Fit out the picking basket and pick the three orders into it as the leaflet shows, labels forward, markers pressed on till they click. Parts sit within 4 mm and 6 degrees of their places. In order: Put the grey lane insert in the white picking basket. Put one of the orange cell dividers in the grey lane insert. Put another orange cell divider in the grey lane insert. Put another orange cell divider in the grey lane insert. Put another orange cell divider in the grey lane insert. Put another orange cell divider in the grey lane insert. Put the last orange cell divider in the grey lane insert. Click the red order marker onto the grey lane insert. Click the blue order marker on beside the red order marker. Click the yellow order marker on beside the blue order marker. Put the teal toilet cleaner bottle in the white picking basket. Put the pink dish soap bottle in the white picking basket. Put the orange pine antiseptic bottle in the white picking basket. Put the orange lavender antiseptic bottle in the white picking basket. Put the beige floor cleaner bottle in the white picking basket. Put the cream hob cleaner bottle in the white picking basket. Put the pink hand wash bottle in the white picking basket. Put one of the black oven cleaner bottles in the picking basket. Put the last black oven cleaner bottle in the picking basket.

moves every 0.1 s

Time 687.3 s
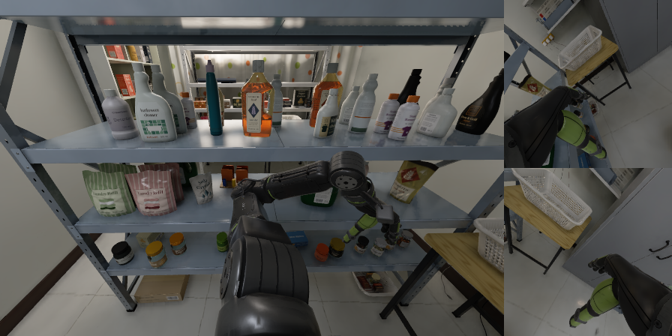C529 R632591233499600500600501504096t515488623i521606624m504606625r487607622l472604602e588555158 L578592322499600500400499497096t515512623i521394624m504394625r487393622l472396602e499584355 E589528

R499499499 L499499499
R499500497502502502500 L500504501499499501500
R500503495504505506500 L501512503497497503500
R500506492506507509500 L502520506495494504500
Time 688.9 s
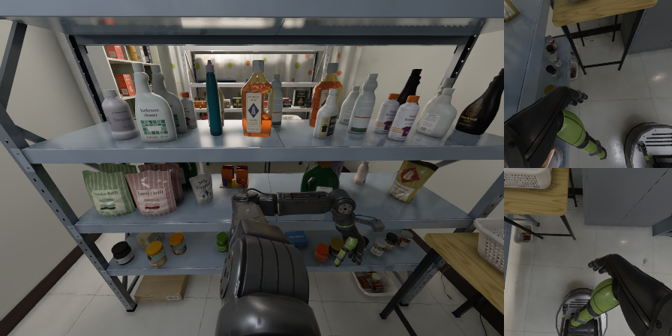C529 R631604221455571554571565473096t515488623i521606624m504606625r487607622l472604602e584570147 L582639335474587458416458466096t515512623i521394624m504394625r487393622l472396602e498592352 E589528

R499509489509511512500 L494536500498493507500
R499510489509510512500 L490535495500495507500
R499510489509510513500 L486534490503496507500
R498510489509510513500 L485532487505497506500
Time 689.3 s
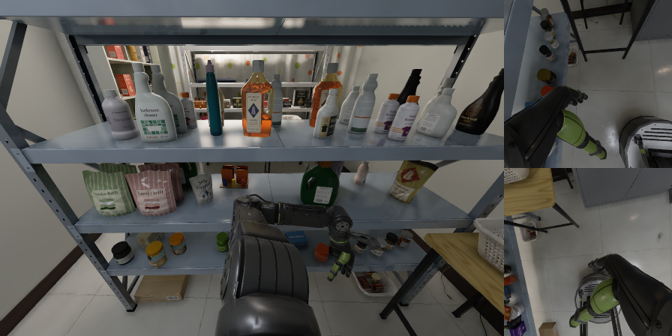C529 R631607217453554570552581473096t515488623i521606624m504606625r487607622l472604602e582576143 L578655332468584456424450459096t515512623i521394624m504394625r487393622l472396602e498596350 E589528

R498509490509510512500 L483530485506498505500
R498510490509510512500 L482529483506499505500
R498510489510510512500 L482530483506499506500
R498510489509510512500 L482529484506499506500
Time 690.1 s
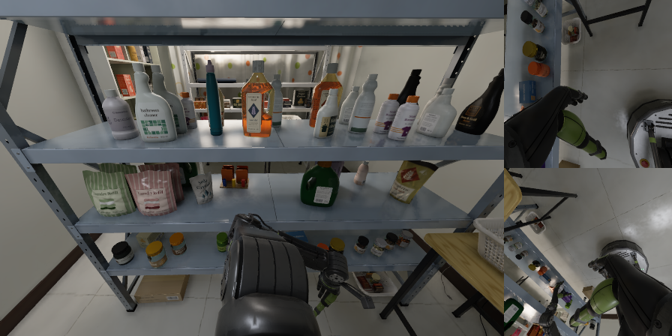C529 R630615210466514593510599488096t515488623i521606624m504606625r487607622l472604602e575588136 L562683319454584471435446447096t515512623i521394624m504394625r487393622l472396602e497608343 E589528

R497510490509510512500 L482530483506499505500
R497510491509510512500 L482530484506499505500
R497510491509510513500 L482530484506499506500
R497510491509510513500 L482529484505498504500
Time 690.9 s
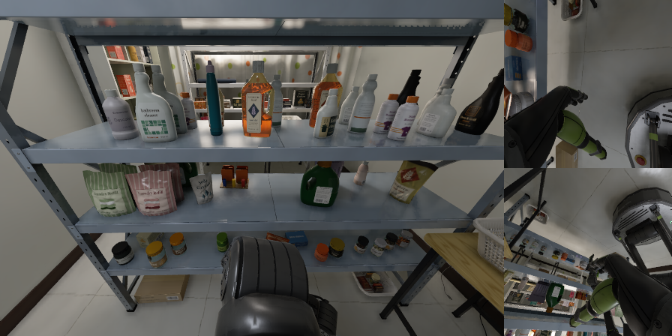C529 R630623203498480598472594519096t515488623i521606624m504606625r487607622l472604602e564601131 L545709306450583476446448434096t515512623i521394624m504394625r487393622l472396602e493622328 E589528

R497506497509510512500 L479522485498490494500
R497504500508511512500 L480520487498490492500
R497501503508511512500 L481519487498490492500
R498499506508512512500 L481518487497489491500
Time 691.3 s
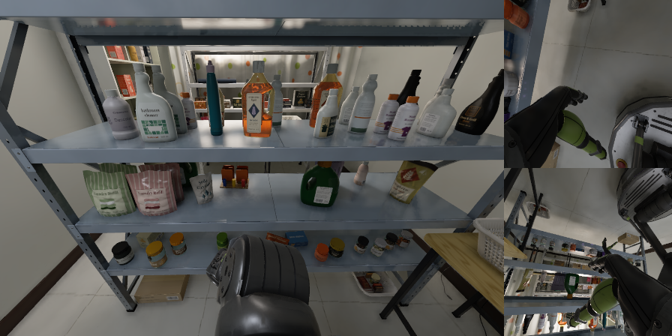C529 R630624203519469593460584536096t515488623i521606624m504606625r487607622l472604602e559606129 L538719299464587466451452427096t515512623i521394624m504394625r487393622l472396602e483623322 E589528

R499499508507512513500 L481518488497489491500
R499498509507512512500 L481518488497490492500
R499497510507512512500 L482517487497490492500e481500484
R499498507505508509500 L486512490498492494500
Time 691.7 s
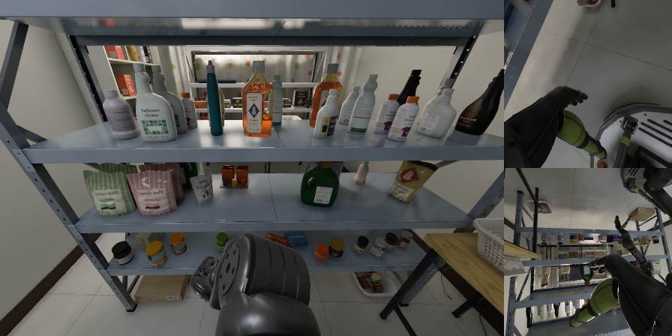C529 R631623207541466585453572552096t515488623i521606624m504606625r487607622l472604602e552610127 L530727293481588458458454422096t515512623i521394624m504394625r487393622l472396602e474624315 E589528

R500498502502503504500 L494505496
hold
hold
hold
hold
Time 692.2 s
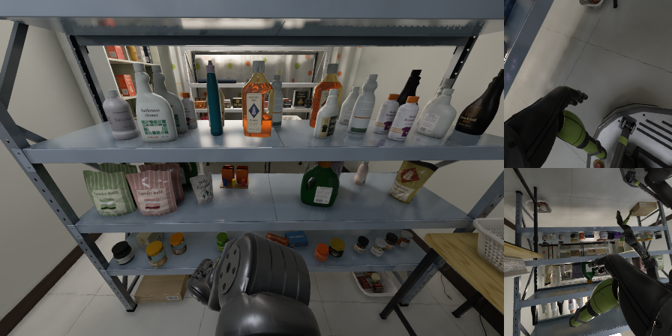C529 R631623207543466584452570553096t515488623i521606624m504606625r487607622l472604602e552611127 L530727293482589457458454422096t515512623i521394624m504394625r487393622l472396602e472624313 E589528

hold
R500499501
L501499501500500499500
hold
hold
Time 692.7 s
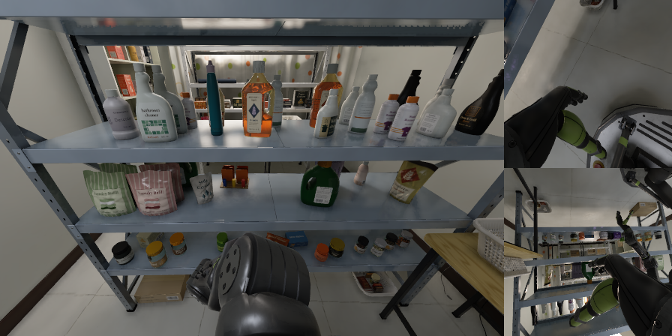C529 R631623208543466584452571553096t515488623i521606624m504606625r487607622l472604602e552611127 L530727293483589457458454422096t515512623i521394624m504394625r487393622l472396602e472623313 E589528

R500499500501501501500 L498501499500499500500
R500498504503506505500 L492508494499496497500
R500497508506510510500 L485515489498492493500
R499497510507512512500 L481518486497489492500
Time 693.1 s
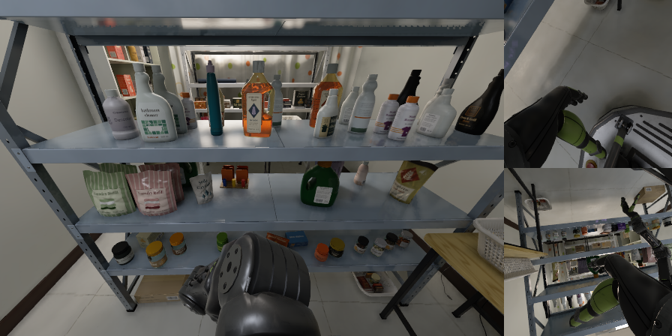C529 R631622210554466577451562562096t515488623i521606624m504606625r487607622l472604602e549612126 L526732290493589454462455419096t515512623i521394624m504394625r487393622l472396602e469624308 E589528

R499496510507512512500 L482518487497489492500
R499497510507512512500 L482517488498490492500
R500497510507512512500 L484515489498491493500
R500497510507512513500 L487512490498493494500
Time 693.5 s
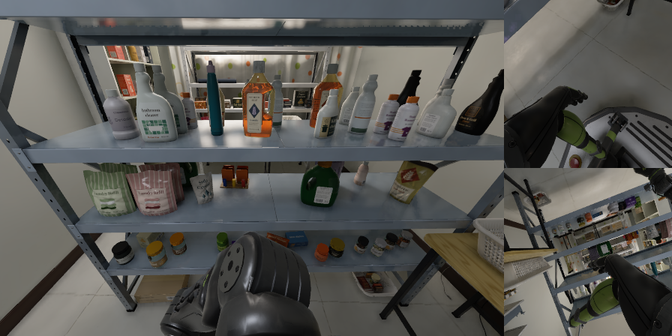C529 R632621214574471561454546576096t515488623i521606624m504606625r487607622l472604602e545615126 L520739285510587451469456416096t515512623i521394624m504394625r487393622l472396602e464625295 E589528

R501496510507511513500 L491509493499495496500
R501496511507511512500 L495505496499497498500
R501496511507512512500
R500496511507512512500
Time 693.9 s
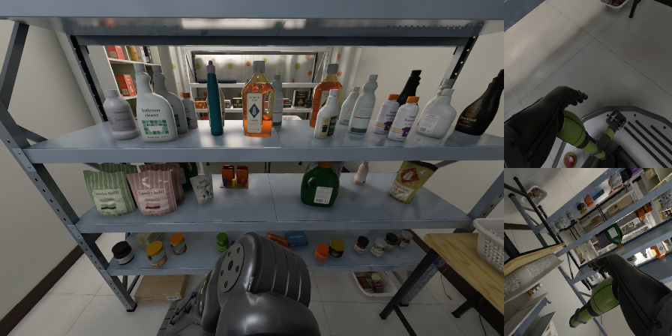C529 R633620218588481544462528588096t515488623i521606624m504606625r487607622l472604602e544615126 L518741283514586450470456415096t515512623i521394624m504394625r487393622l472396602e463626289 E589528

R501496511507512512500
R502495511507511512500 L500499500
R502494511507511512500
R502495510507512512500
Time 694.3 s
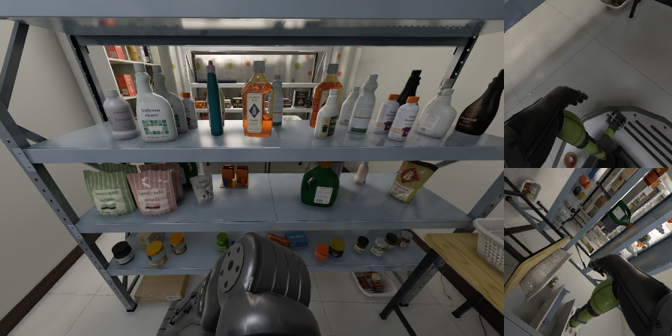C529 R633618222596494526475512596096t515488623i521606624m504606625r487607622l472604602e550609124 L518741283514586450470456415096t515512623i521394624m504394625r487393622l472396602e463625289 E589528

R502495510507512513500
R502495511507512513500
R502495511507512512500
R502495511507511512500
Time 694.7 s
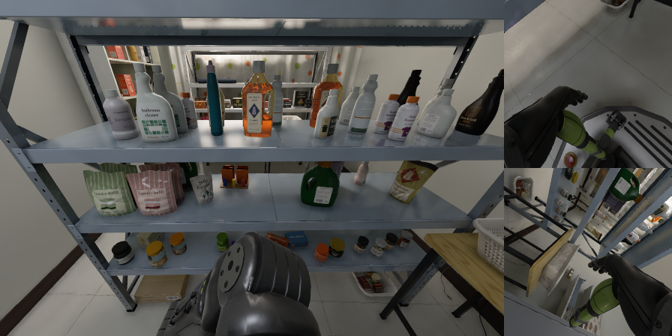C529 R634617226599512508492498600096t515488623i521606624m504606625r487607622l472604602e559604127 L518741283514586450470456415096t515512623i521394624m504394625r487393622l472396602e463625289 E589528

R502495510506511512500
R502496510506512513500
R503495511507512513500
R503494510507512512500
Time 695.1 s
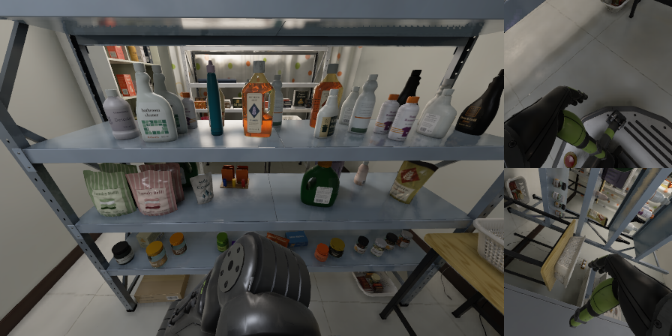C529 R635616230595531493511488599096t515488623i521606624m504606625r487607622l472604602e565604135 L518741283514586450470456415096t515512623i521394624m504394625r487393622l472396602e463625289 E589528

R503494510507512512500
R503494510508512512500
R504495510507512512500
R504495510507512513500
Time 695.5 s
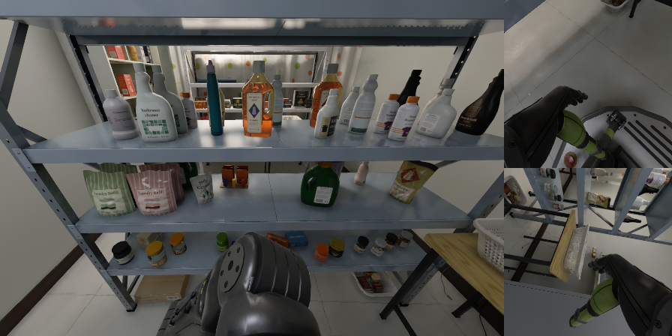C529 R636615234585549481531482593096t515488623i521606624m504606625r487607622l472604602e570606146 L518741283514586450470456415096t515512623i521394624m504394625r487393622l472396602e463625289 E589528

R503495509507512513500
R503495509507512512500
R504495508507512512500
R503494504508511512500e507496520
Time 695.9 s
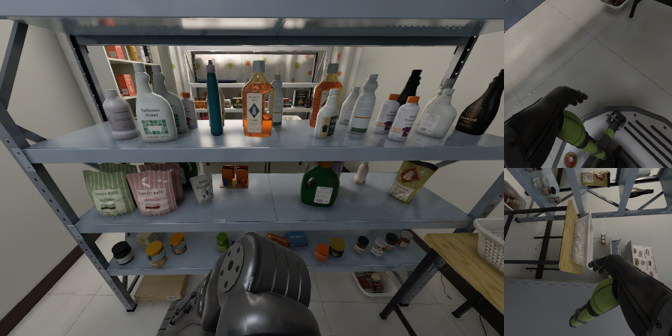C529 R637614237569567473551481584096t515488623i521606624m504606625r487607622l472604602e573606158 L518741283514586450470456415096t515512623i521394624m504394625r487393622l472396602e463625289 E589528

R501494498508511512500
R498494487509510512500
R496493477510510512500
R493492466511509513500
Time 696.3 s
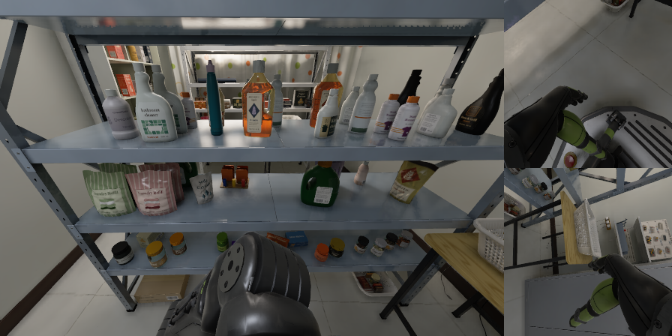C529 R635611230551582474567481572096t515488623i521606624m504606625r487607622l472604602e574605159 L518741283514586450471456415096t515512623i521394624m504394625r487393622l472396602e463625289 E589528

R491492460511508513500
R491492456511508512500
R491493454512508512500
R490493454511508512500
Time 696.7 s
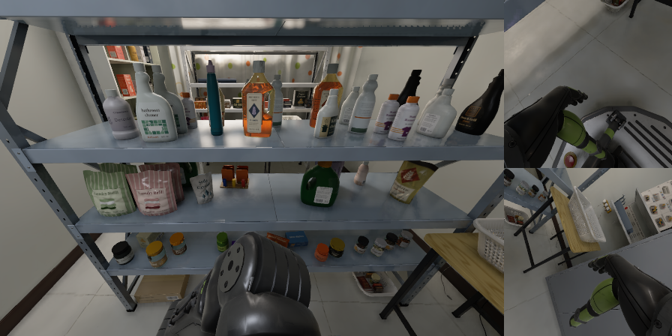C529 R629609211532594485578483560096t515488623i521606624m504606625r487607622l472604602e569607147 L518741283514586450470456415096t515512623i521394624m504394625r487393622l472396602e463625289 E589528

R490493455511508512500e487497468
R491492455511508512500e486496469
R491493456511508512500
R492494464509506510500
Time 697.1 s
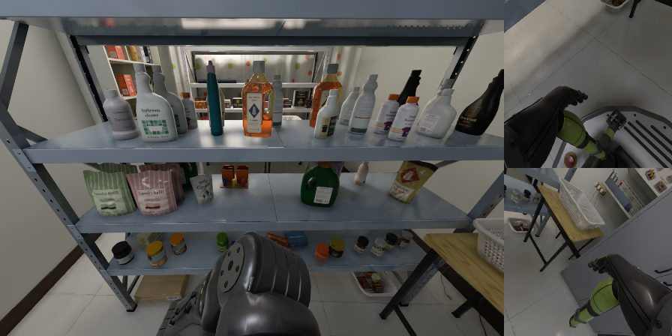C529 R624606193514599499587488547096t515488623i521606624m504606625r487607622l472604602e562606134 L518741283514586450470456415096t515512623i521394624m504394625r487393622l472396602e463625289 E589528

R494496474506504507500
R497497486503503504500
hold
hold
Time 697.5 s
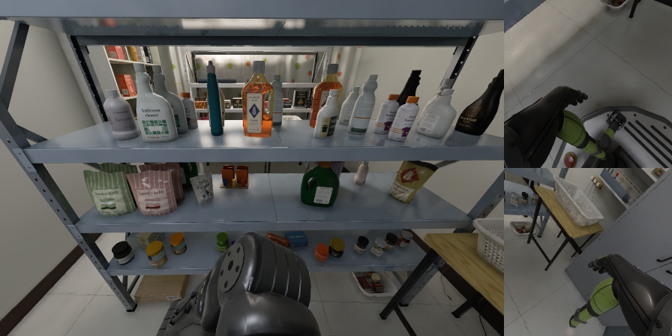C529 R623605187509600503589491544096t515488623i521606624m504606625r487607622l472604602e559606129 L518741283514586450470456415096t515512623i521394624m504394625r487393622l472396602e463626289 E589528

hold
R501500501
hold
R501500500
R502501500
hold
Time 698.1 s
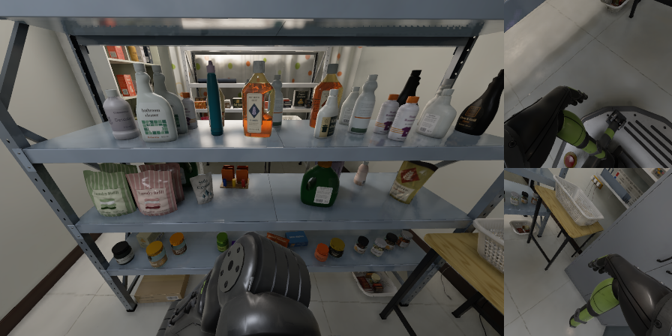C529 R623605188509600503589491544096t515488623i521606624m504606625r487607622l472604602e559606129 L518741283514586450470456415096t515512623i521394624m504394625r487393622l472396602e463626289 E589528

hold
R500499501
hold
E495500
E479500
E455500
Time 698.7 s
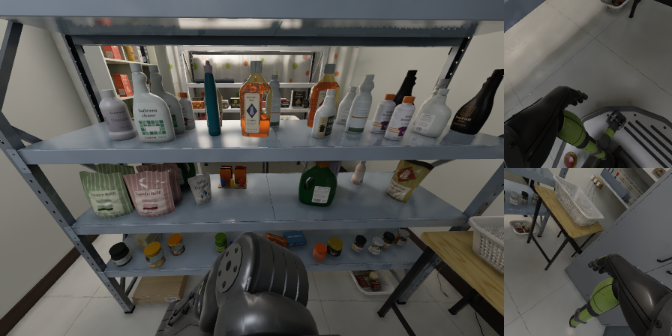C529 R624605191509600503588491546096t515488623i521606624m504606625r487607622l472604602e562606131 L516741284515586451473456415096t515512623i521394624m504394625r487393622l472396602e461626288 E587528

E427500
E401500
E377500
E357500
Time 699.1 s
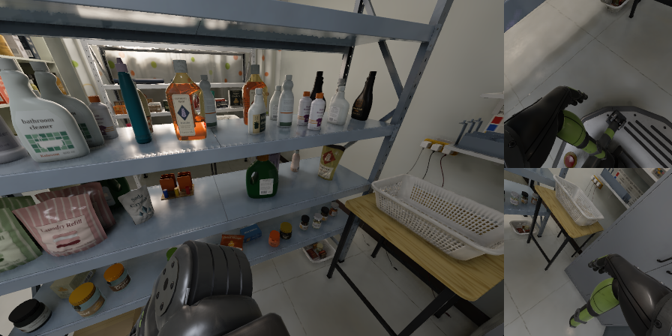C529 R628605239507600506564491576096t515488623i521606624m504606625r487607622l472604602e593606160 L493741284533586460507456411096t515512623i521394624m504394625r487393622l472396602e441626268 E565528

E342500
R500500500500500501500 E333501
E330501
E334500
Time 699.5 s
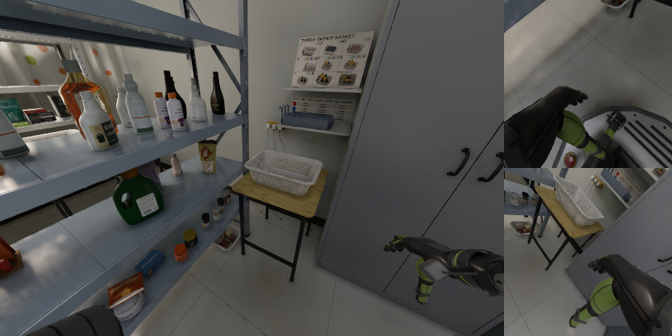C529 R588605318501600509498491600096t515488623i521606624m504606625r487607622l472604602e614606235 L457741264551586491564456437096t515512623i521394624m504394625r487393622l472396602e428625217 E524529

E342500
E356500
E376500
E400500
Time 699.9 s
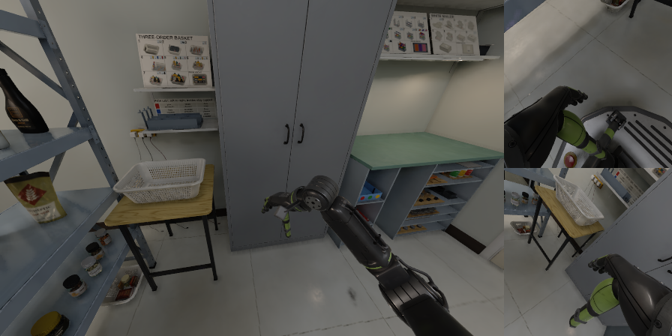C529 R514605351495600507438491578096t515488623i521606624m504606625r487607622l472604602e585606301 L443741227545586524589456489096t515512623i521394624m504394625r487393622l472396602e449625173 E486529

E428500
E457500
hold
hold
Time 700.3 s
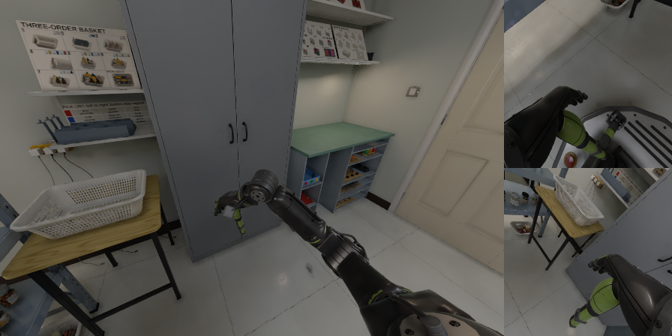C529 R483605350494600506421491560096t515488623i521606624m504606625r487607622l472604602e563606319 L445741213538586535589456512096t515512623i521394624m504394625r487393622l472396602e464625161 E472529

hold
hold
hold
hold
R512494504502504500500
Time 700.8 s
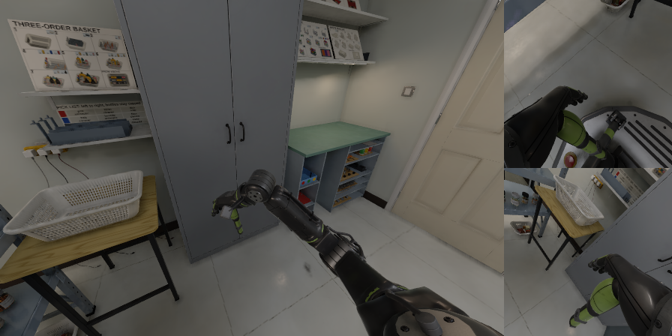C529 R482605350494600506420491560096t515488623i521606624m504606625r487607622l472604602e563606319 L445741212538586535589456512096t515512623i521394624m504394625r487393622l472396602e465625161 E471529

R527488508503509501500
R538484511503512501500
R544482512504514501500
R545481513504515501500
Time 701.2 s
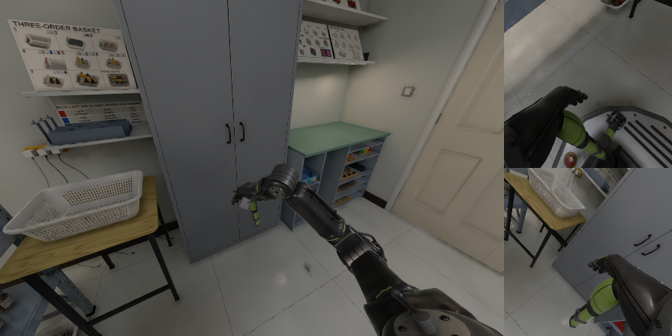C529 R499598355493599514434485573096t515488623i521606624m504606625r487607622l472604602e573603318 L445741212538586535589456512096t515512623i521394624m504394625r487393622l472396602e464625161 E471529

R545481513504516500500
R546481513504516500500
R546481514504515501500
R546481514504515501500
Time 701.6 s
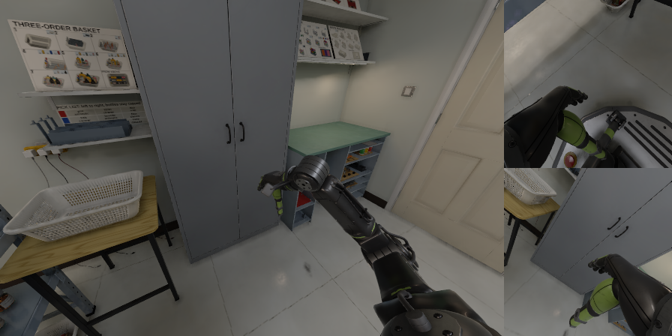C529 R520590361496598521453479586096t515488623i521606624m504606625r487607622l472604602e587598314 L445741212538586535589456512096t515512623i521394624m504394625r487393622l472396602e464625161 E471529

R545481513504516500500
R544481513504516500500
R542481513504515500500
R534485510503512500500
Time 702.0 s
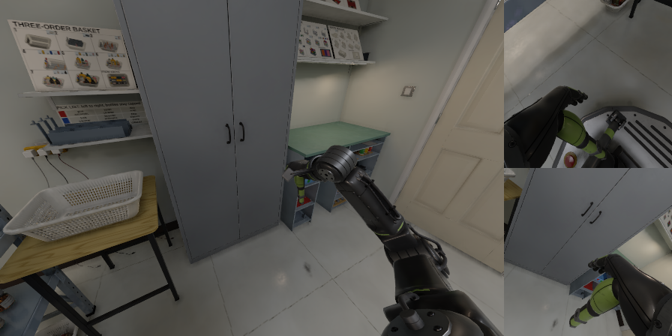C529 R540582367500596527474474593096t515488623i521606624m504606625r487607622l472604602e597593310 L444741212538586535589456512096t515512623i521394624m504394625r487393622l472396602e464625161 E471529

R525489507503509500500
R512494504
hold
R499499501
hold
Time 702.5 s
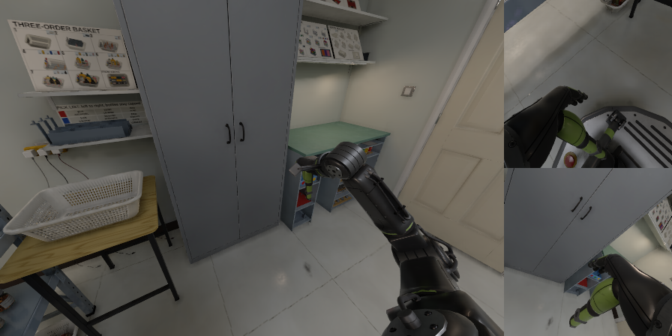C529 R545579368502596529479472594096t515488623i521606624m504606625r487607622l472604602e599592308 L444741212538586535589456512096t515512623i521394624m504394625r487393622l472396602e464625161 E471529

hold
B504500504
B511501510
B518501518
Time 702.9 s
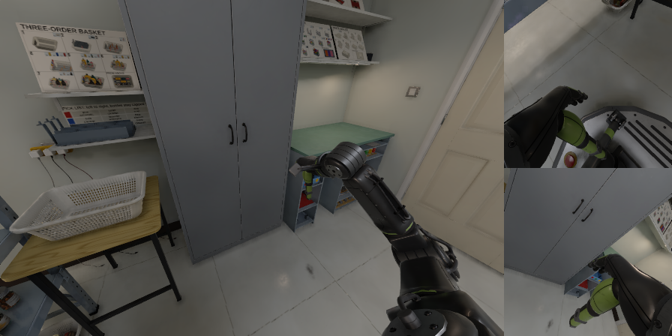C529 R544579369502596530479471594096t515488623i521606624m504606625r487607622l472604602e600592307 L444741213537586535589456512096t515512623i521394624m504394625r487393622l472396602e463626161 E471529

B526502525
B533503532
B540504538
B545504544
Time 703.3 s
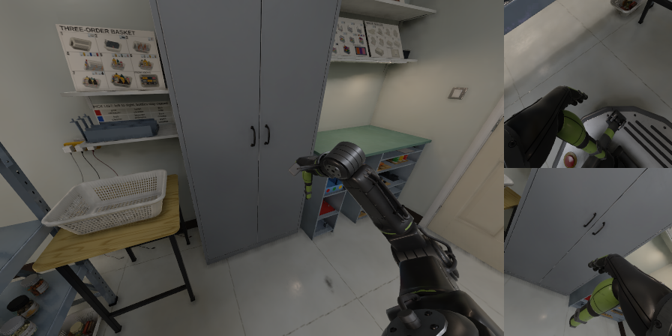C529 R544580369502596529479472594096t515488623i521606624m504606625r487607622l472604602e601592305 L444741213538586535589456512096t515512623i521394624m504394625r487393622l472396602e464626160 E471529

B550505549
B555506554
B560506558
B564507562
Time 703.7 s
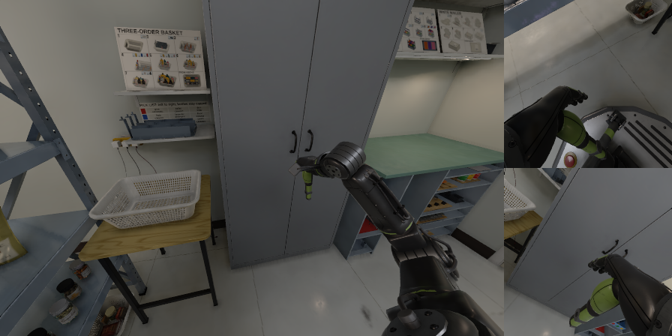C529 R544580369502596529479472594096t515488623i521606624m504606625r487607622l472604602e603592303 L444741213538586535589456512096t515512623i521394624m504394625r487393622l472396602e464626159 E471529

B567508565
B568508566
B570508568
B570508568
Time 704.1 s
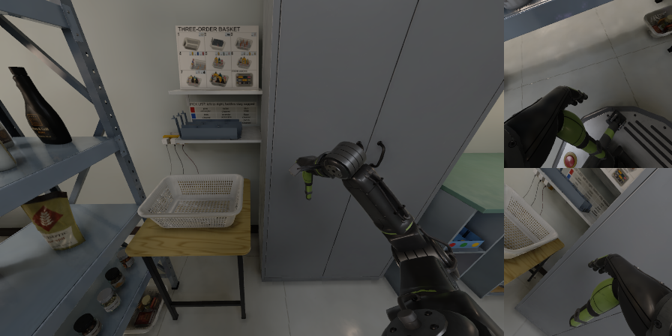C529 R544580368502596529479472594096t515488623i521606624m504606625r487607622l472604602e603592302 L444741212538586535589456512096t515512623i521394624m504394625r487393622l472396602e464626158 E471529

B570508569
B568508567
B567508565
B563507562
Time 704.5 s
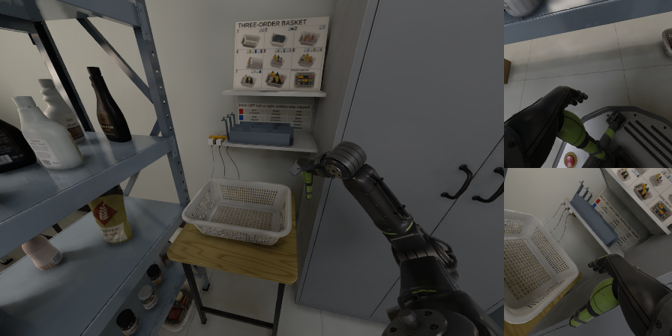C529 R544580368502596529479472594096t515488623i521606624m504606625r487607622l472604602e603592302 L444741212538586535589456512096t515512623i521394624m504394625r487393622l472396602e464625158 E471529

B559506558
B555506554
B550505548
B545504543
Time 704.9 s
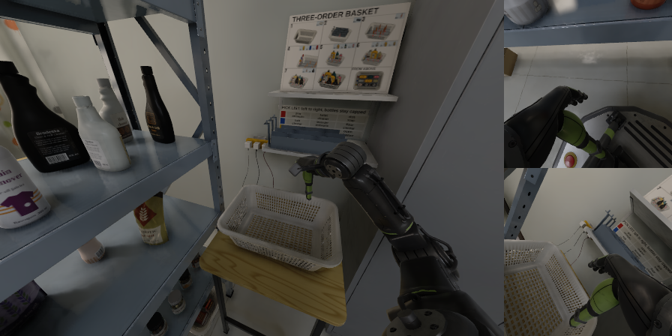C529 R545580368502596529479472594096t515488623i521606624m504606625r487607622l472604602e602592303 L445741212538586535589456512096t515512623i521394624m504394625r487393622l472396602e465625159 E471529

B539504537
B532503531
B524502524
B517501517
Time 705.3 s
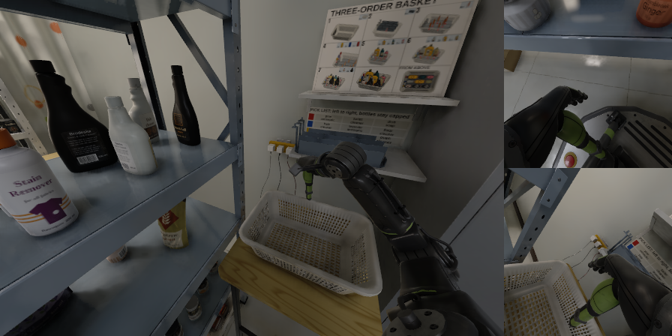C529 R545580368502596529479472594096t515488623i521606624m504606625r487607622l472604602e601592305 L445741211538586535589456512096t515512623i521394624m504394625r487393622l472396602e465625159 E471529

B510501509
hold
hold
hold
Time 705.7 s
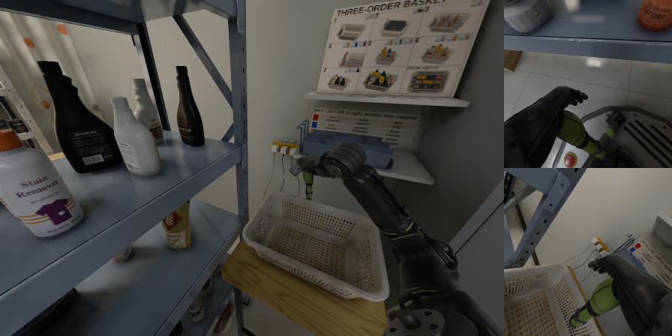C529 R545580368502596529479472594096t515488623i521606624m504606625r487607622l472604602e599592308 L444741212538586535589456512096t515512623i521394624m504394625r487393622l472396602e464625161 E471529

hold
hold
R507491505501505500500
R517481508503510500500
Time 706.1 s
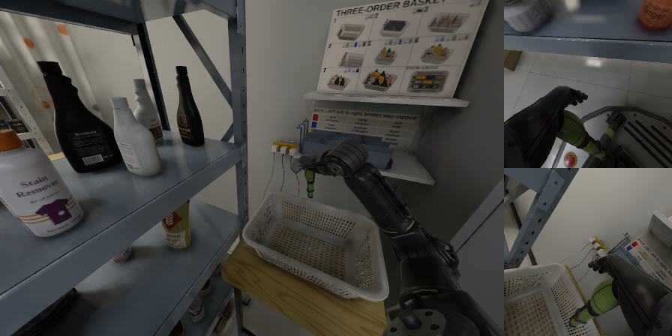C529 R548577370503595530484471594096t515488623i521606624m504606625r487607622l472604602e600591308 L444741212538586535589456512096t515512623i521394624m504394625r487393622l472396602e464625161 E471529

R525473510504513501500
R529470512505516501500
R531468513505517501500
R531468513505517501500
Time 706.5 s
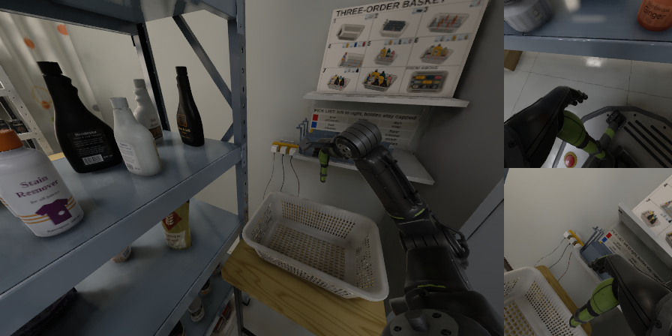C529 R561564375509593536507464593096t515488623i521606624m504606625r487607622l472604602e602583310 L444741212538586535589456512096t515512623i521394624m504394625r487393622l472396602e464625161 E471529

R531468513505517501500
R531468514505517501500
R530469513505516500500
R528470513505516500500
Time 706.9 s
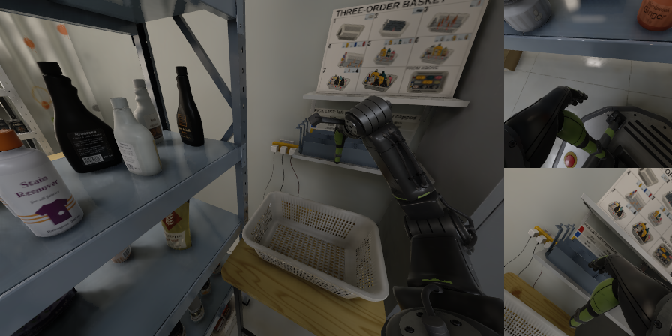C529 R576550381517590539531457585096t515488623i521606624m504606625r487607622l472604602e602574312 L444741212538586535589456512096t515512623i521394624m504394625r487393622l472396602e464625161 E471529

R523475511504513500500
R516482508503509500500
R508490504502505500500
hold
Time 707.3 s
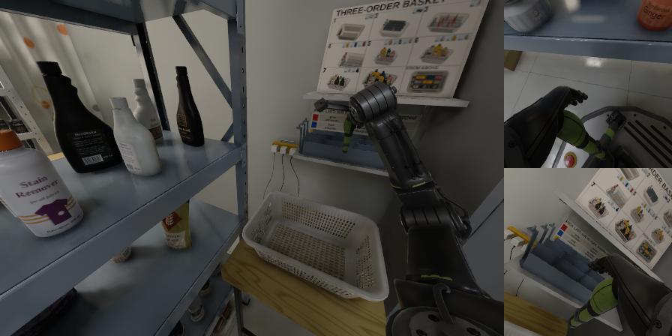C529 R582544384521589540541455579096t515488623i521606624m504606625r487607622l472604602e600570315 L444741212538586535589456512096t515512623i521394624m504394625r487393622l472396602e464625161 E471529

hold
hold
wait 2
R498498501
R497498501
